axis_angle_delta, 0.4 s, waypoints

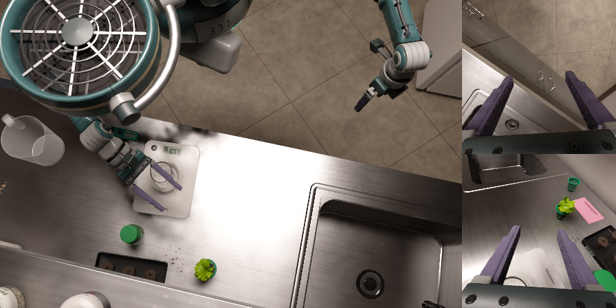R 329 -295 167, 80 27 -53, 31 -95 0, 56. L 397 295 175, 0 0 -100, 0 100 0, 80. Camera 524 -223 1123, -21 12 -97, 54 84 -1

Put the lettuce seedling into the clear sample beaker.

right position: 6.0 -2.6 0.5; rotation: 0.28 -0.95 -0.16 16.8; gripper: 7.8
